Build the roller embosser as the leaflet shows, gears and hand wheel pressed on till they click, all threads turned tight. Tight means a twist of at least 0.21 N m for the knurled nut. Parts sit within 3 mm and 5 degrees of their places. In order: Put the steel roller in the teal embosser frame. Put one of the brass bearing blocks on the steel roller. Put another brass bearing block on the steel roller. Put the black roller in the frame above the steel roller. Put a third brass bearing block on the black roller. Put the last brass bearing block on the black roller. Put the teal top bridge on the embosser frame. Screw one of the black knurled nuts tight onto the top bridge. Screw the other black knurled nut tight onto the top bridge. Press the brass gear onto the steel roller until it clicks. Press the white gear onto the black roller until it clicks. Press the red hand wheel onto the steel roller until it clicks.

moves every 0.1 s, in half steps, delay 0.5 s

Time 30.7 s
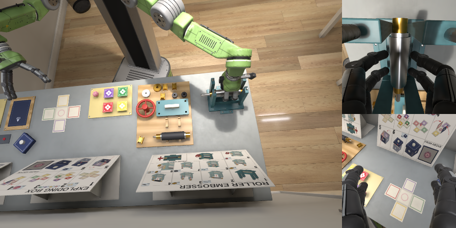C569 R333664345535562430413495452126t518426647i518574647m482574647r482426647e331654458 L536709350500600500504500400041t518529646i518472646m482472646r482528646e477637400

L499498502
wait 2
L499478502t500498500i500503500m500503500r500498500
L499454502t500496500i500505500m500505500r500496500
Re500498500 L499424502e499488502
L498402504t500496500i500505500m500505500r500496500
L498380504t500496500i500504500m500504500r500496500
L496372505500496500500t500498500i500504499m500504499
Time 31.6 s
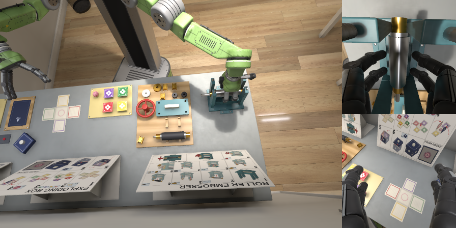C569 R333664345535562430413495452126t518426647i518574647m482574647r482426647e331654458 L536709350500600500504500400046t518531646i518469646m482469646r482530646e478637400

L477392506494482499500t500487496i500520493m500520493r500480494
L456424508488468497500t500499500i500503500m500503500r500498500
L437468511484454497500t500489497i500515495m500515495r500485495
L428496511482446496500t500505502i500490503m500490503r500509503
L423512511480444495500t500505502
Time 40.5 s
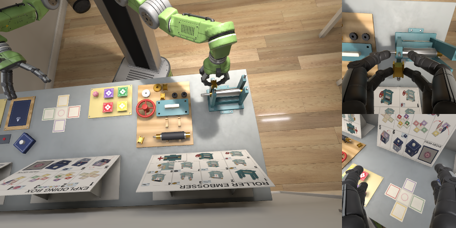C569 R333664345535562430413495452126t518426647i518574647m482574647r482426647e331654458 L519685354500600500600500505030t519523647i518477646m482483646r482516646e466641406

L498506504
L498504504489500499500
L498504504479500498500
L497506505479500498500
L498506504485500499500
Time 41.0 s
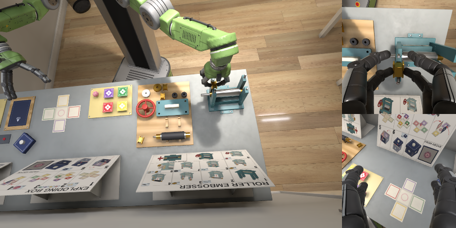C569 R333664345535562430413495452126t518426647i518574647m482574647r482426647e331654458 L520686353499599512600501504030t519523647i518477646m482483646r482516646e467637402

L498508504
L498512504
L498522504499500502500
L498532504500500504500
L498542504500500504500
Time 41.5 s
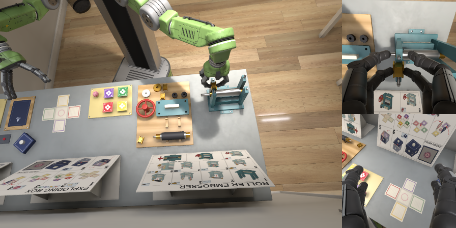C569 R333664345535562430413495452126t518426647i518574647m482574647r482426647e331654458 L519688354500600502600500504030t519523647i518477646m482483646r482516646e466642405

L496546503499500506500
L496538503498500508500
L496526503499500511500
L495516502498500508500
L495510502
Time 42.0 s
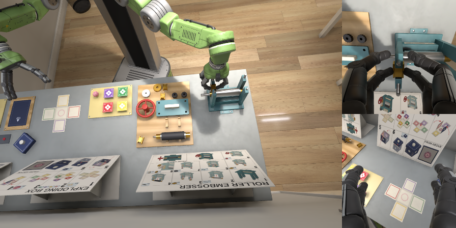C569 R333664345535562430413495452126t518426647i518574647m482574647r482426647e331654458 L519695354498600499600502504030t519523647i518477646m482483645r482516646e466646407

L494506504498500495500
L494504504501500489500
L495502502501500489500
L496502503
hold
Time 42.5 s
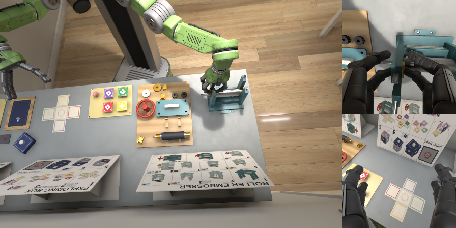C569 R333664345535562430413495452126t518426647i518574647m482574647r482426647e331654458 L519703354491600499600509504030t519523647i518477646m482483645r482516646e468648406

hold
Lm500489500r500511500
Lm500490499r500510499
Lm500491498r500510499
Lm500492499r500513500
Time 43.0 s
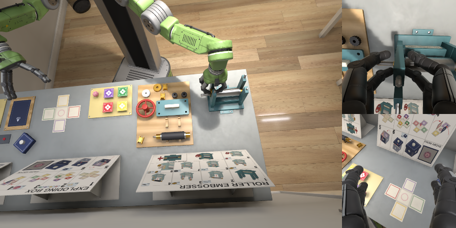C569 R333664345535562430413495452126t518426647i518574647m482574647r482426647e331654458 L519704354498600498600502504030t519523647i518477646m482483645r482516645e465651407

Lm500497501r500516502
Lm500500502r500514503
Lm500502501r500506503
Lr500497503
Lr500492503
Lr500491502
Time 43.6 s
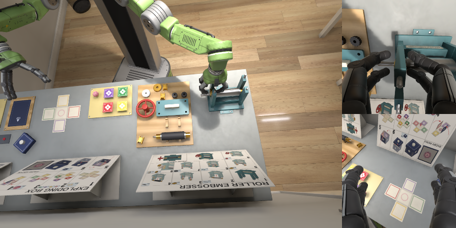C569 R333664345535562430413495452126t518426647i518574647m482574647r482426647e331654458 L519704354498600499600503504030t519523647i518477646m482473644r482525643e465651407

Lr500488500
Lr500485497
Lr500485495
Lr500492496
Lr500502497
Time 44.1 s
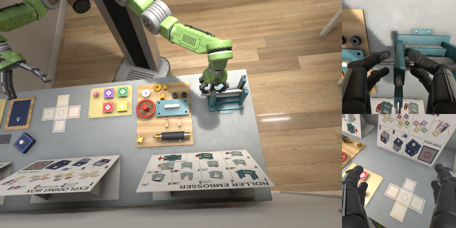C569 R333664345535562430413495452126t518426647i518574647m482574647r482426647e331654458 L519703354498600498600502504030t519523647i518477646m482473645r482532646e465651407

Lr500510499
L496498503r500513501
L497494501m500499501r500504504
L499480502m500502502r500501504
L501460503
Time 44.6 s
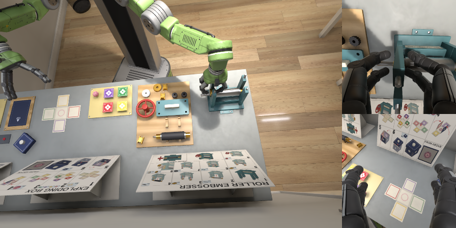C569 R333664345535562430413495452126t518426647i518574647m482574647r482426647e331654458 L519704354498600498600502504030t519523647i518477646m482473645r482517644e465651407

L501432503m500504501r500497501
L499408502t500497499i500504499m500504499r500496499
L496388500t500501500i500500501m500502500r500498500
L488378497497502496500t500501500m500501500
Re500502500 L457412474486506488500e464466509
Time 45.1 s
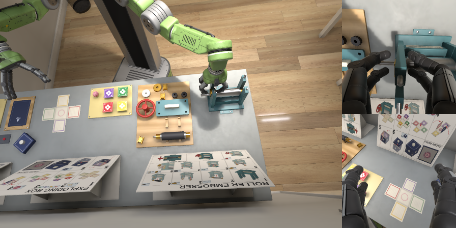C569 R333664345535562430413495452126t518426647i518574647m482574647r482426647e331654458 L519703354497600499600503504030t519523647i518477646m482473646r482526646e465650407

L420458450472510480500
L395498433464512473500
L388514429461514474500
L389524432467514482500
L390526433471514486500
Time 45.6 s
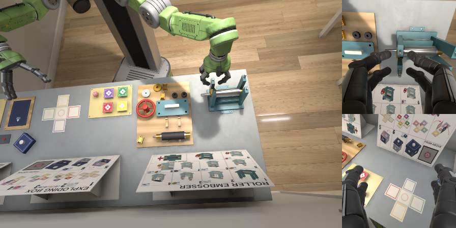C569 R333664345535562430413495452126t518426647i518574647m482574647r482426647e331654458 L518679353499600497600501504029t519523646i518477647m482477647r482523646e466639406

L391530436477516493500
L388532438483516498500
L389532441486516502500
L386534442487516505500
L384538445490516506500
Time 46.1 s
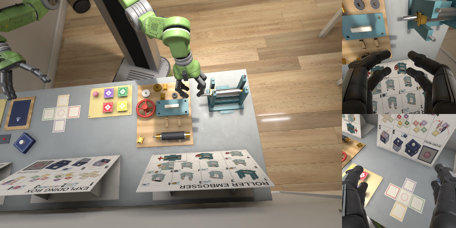C569 R332664345535562430413495452126t518426647i518574647m482574647r482426647e331654458 L494677336517594469598481496030t519523646i518477647m482477647r482523647e447653414

L384540450493516505500
L389546454496516507500
L396556458503514508500
L420566468513510506500
L448574479520506505500
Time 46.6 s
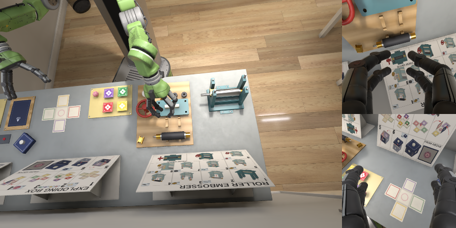C569 R333664345535562430413495452126t518426647i518574647m482574647r482426647e331654458 L466685319514587453596477486030t519523646i518477647m482477647r482523647e437661416

L474564489521504503500
L489546495516502503500
L497524501510502503500
hold
L500500504500500500500
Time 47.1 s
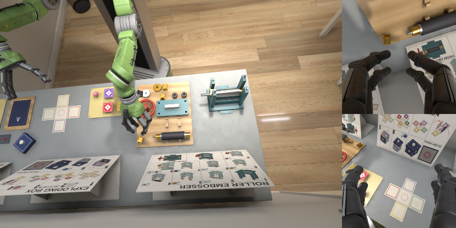C569 R333664345535562430413495452126t518426647i518574647m482574647r482426647e331654458 L440696308505588452595482475030t519523646i518477647m482477647r482523647e431663410

hold
L499498502
hold
hold
hold
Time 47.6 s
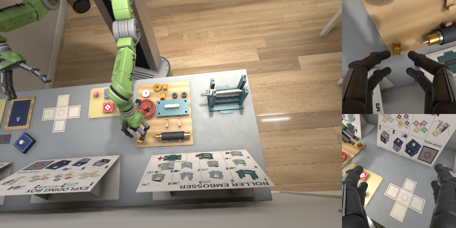C569 R333664345535562430413495452126t518426647i518574647m482574647r482426647e331654458 L435709306501594465595488471030t519523646i518477647m482477647r482523647e431662404

L502498501
hold
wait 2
L499504502507500499500
L500510500513500500500
L500516500524500501500
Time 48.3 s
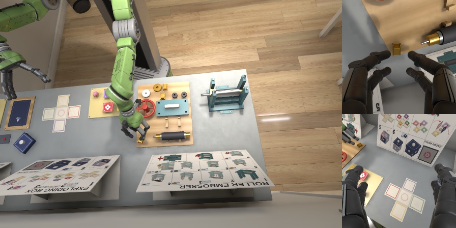C569 R333664345535562430413495452126t518426647i518574647m482574647r482426647e331654458 L435709306501594465595488471030t519523646i518477647m482477647r482523647e431662404

L502518501530500502500
L502520501533500501500
L502524501533500501500
L501530503526500502500
L501536503518500500500
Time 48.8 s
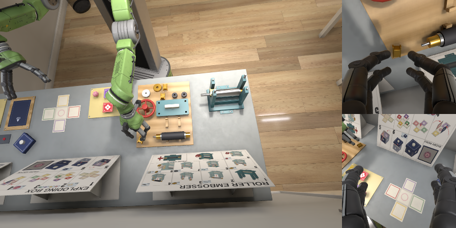C569 R333664345535562430413495452126t518426647i518574647m482574647r482426647e331654458 L435711306501596471595490470030t519523646i518477647m482477647r482523647e431660401

L500534504509500500500
L499524502
L499514502
hold
hold
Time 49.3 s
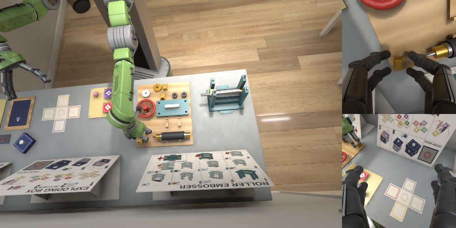C569 R333664345535562430413495452126t518426647i518574647m482574647r482426647e331654458 L436719306500600498595499469030t519523646i518477647m482477647r482523647e432651386

hold
Lm500512499r500488499
Lm500517495r500483495
Lm500517494r500483494
Lm500518492r500482492
hold
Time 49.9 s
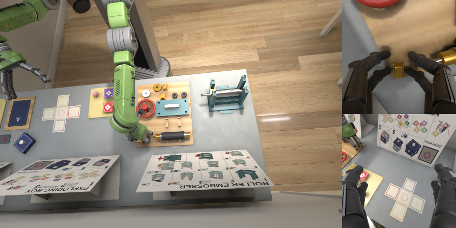C569 R333664345535562430413495452126t518426647i518574647m482574647r482426647e331654458 L436723306500600500595500469030t519523646i518477647m482477647r482523647e432650383

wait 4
L500478504
L500456504
L499428502
L499406502
L505386503498500499500
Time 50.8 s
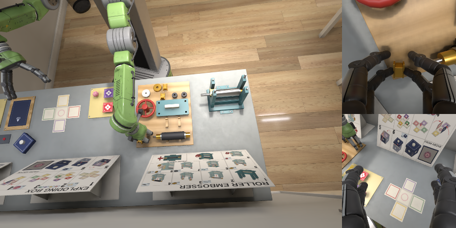C569 R333664345535562430413495452126t518426647i518574647m482574647r482426647e331654458 L436723306500600500595500468030t519523646i518477647m482483646r482516646e432650383

L518380509496498498500
L553398519484494497500
L589424532472492493500
L613450542465490490500
L619462543463490489500
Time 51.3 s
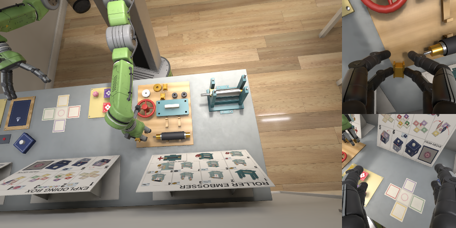C569 R333664345535562430413495452126t518426647i518574647m482574647r482426647e331654458 L436710306500600499595500468030t519523646i518477647m482483646r482516646e432648384

L622468542464488487500
L621468539466488483500
L619470538467488481500
L620472541472488480500
L620472545483486485500
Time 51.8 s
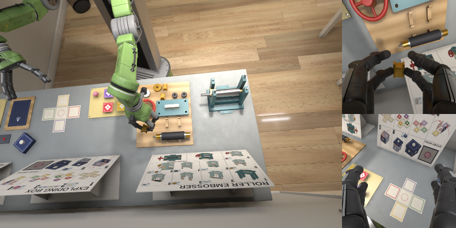C569 R333664345535562430413495452126t518426647i518574647m482574647r482426647e331654458 L452688311505598481596490474030t519523646i518477647m482483646r482516646e437649396

L618476549494486490500
L618480551508486497500
L618486555521488503500
L616486559526488511500
L614488563527488513500
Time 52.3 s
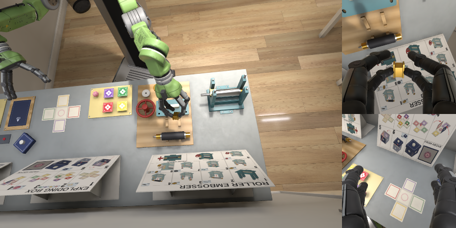C569 R333664345535562430413495452126t518426647i518574647m482574647r482426647e331654458 L481681319519588456596473488030t519523646i518477647m482483646r482516646e442659412

L613488564527488513500
L612488566524488514500
L611488565522488515500
L607494563521490517500
L584518550522492519500
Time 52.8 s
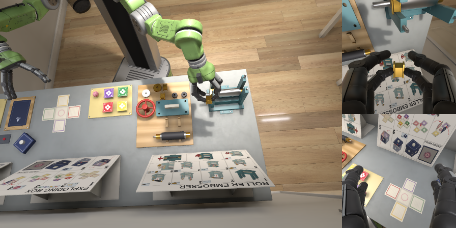C569 R333664345535562430413495452126t518426647i518574647m482574647r482426647e331654458 L515676334526590465596472498030t519523646i518477647m482483646r482516646e455653410

L557542534521494521500
L527548518516496517500
L508538506510498512500
L496520500505500504500
L496504500
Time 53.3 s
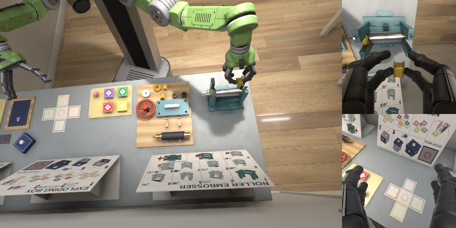C569 R333664345535562430413495452126t518426647i518574647m482574647r482426647e331654458 L544675351514598487599486503030t519523646i518477647m482483646r482516646e477635404

L496498503
hold
hold
hold
hold
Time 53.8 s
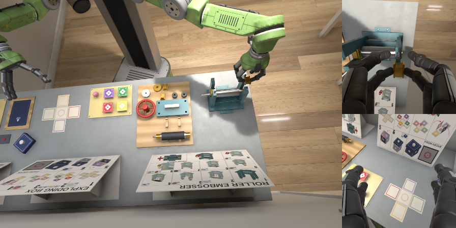C569 R333664345535562430413495452126t518426647i518574647m482574647r482426647e331654458 L552684355500600500600500505030t519523646i518477647m482483646r482516646e489626400

hold
hold
hold
hold
hold
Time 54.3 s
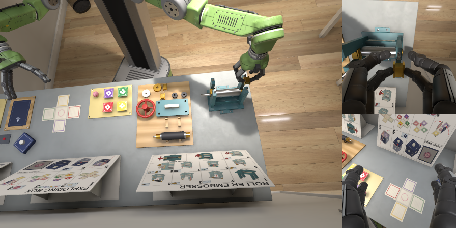C569 R333664345535562430413495452126t518426647i518574647m482574647r482426647e331654458 L552685355500600500600500505030t519523646i518477647m482483646r482516646e489626400

hold
L497500501508500502500
L497504501516502503500
L498506499519502503500
L498506499515502501500
L497506501509500500500
L498506504e501506498
L497506505489500499500
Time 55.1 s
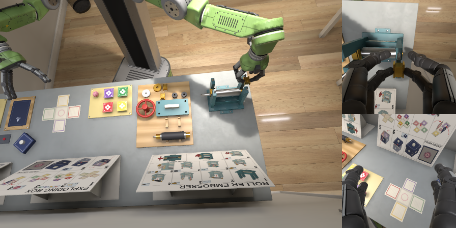C569 R333664345535562430413495452126t518426647i518574647m482574647r482426647e331654458 L552685355499600504600500505030t519523646i518477647m482483646r482516646e489625399

L497502505479500498500
L497502505479500498500
L497506505485500499500
L500508504
L501512503
